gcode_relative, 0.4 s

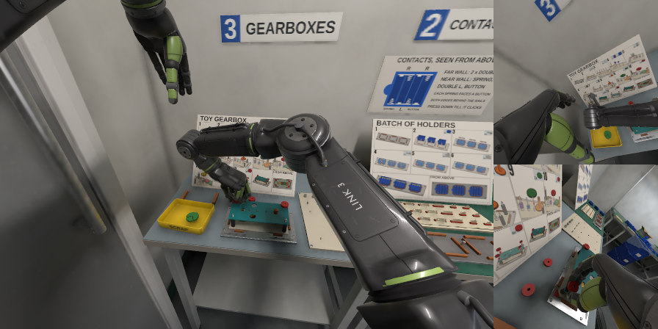R 525 -197 62, -1 -3 -100, -50 -86 3, 16, tips 15 31 124, 24 62 125, 6 63 125, -10 43 56, -22 42 51. L 523 -82 390, -1 0 -100, -94 34 1, 96, tips 15 12 123, 21 -106 124, 4 -106 125, -13 -107 121, -28 -104 102. Base. Camera 105 -40 445, 79 -37 -50, -42 -91 0

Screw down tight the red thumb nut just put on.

T1 G91 G1 X0.2 Y-1.7 Z-0.3 A0.6 B0.6 C29.5 S26.8
T1 M100 (thumb) -1.7 -18.7 3.8
T1 M100 (index) 1.6 14.2 2.4
T1 M100 (middle) 0.1 12.0 2.6
T1 M100 (ring) 0.1 -0.6 1.1
T1 M100 (little) -0.2 -0.5 1.0
T2 G91 G1 X0.2 Y0.5 Z-0.1
